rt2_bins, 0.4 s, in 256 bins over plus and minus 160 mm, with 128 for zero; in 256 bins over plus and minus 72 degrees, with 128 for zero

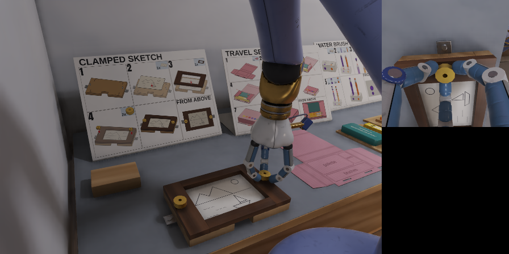R 383 -75 49, 0 0 -100, -76 65 -1, 22, tips 0 -20 146, 16 9 146, -16 9 146. Base. Camera 61 313 396, 78 -46 -43, -50 -86 1

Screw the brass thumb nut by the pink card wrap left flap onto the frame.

0 128 128 128 128 128 121 204 128 124 129 132 131 129 124 131 129 128 128 128
